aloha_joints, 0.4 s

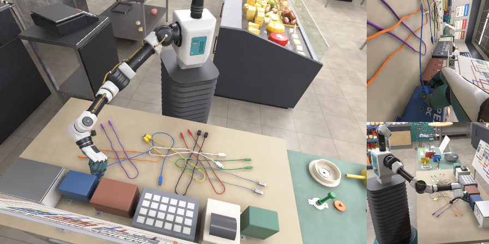R joints 27 55 53 95 -57 -120, 521 -632 51, 62 -34 -71, 49 87 1, 1, tips 17 38 123, 16 63 125, 7 45 63, -10 43 56, -22 42 50. Torso joints 328. Base. Camera 1012 -444 910, -60 26 -75, 32 94 7
[0.474, 0.968, 0.931, 1.657, -0.991, -2.090, 0.01, 0.017, 0.038, 0.123, 0.016, 0.063, 0.125, 0.007, 0.045, 0.063, -0.010, 0.043, 0.056, -0.022, 0.042, 0.050, 0.328, 0.000, 0.000, 0.000]

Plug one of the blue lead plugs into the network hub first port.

[0.539, 0.948, 0.859, 1.623, -1.008, -2.126, 0.00, 0.019, 0.070, 0.106, 0.023, 0.025, 0.106, 0.007, 0.045, 0.063, -0.010, 0.044, 0.056, -0.022, 0.042, 0.050, 0.327, 0.000, 0.000, 0.000]
